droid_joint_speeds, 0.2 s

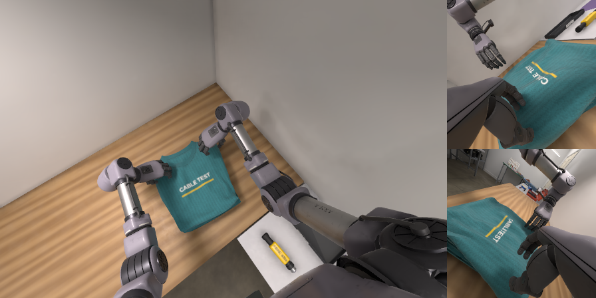R joints 22 -2 76 38 -96 -84, 499 -138 948, 0 5 -100, 1 100 5, 44, tips 15 18 124, 23 76 125, 5 77 125, -13 77 122, -34 77 109. L joints 25 -5 63 36 -87 -90, 502 116 900, 0 -5 -100, 0 100 -5, 44, tips 15 -18 124, 23 -76 125, 5 -76 125, -13 -77 121, -34 -77 109. Torso joints 648. Base. Camera 209 -27 1736, 32 -18 -93, -49 -87 0

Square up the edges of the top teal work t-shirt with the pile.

[0.00, 0.00, 0.00, 0.00, 0.00, 0.00, 0.55, 0.000, 0.000, 0.000, 0.000, 0.000, 0.000, 0.000, 0.000, 0.000, 0.000, 0.000, 0.000, 0.000, 0.000, 0.000, 0.05, 0.00, -0.24, -0.03, 0.17, -0.12, 0.54, 0.000, 0.000, 0.000, 0.000, 0.000, 0.000, 0.000, 0.000, 0.000, 0.000, 0.000, 0.000, 0.000, 0.000, 0.000, 0.000, 0.000, 0.000, 0.00]
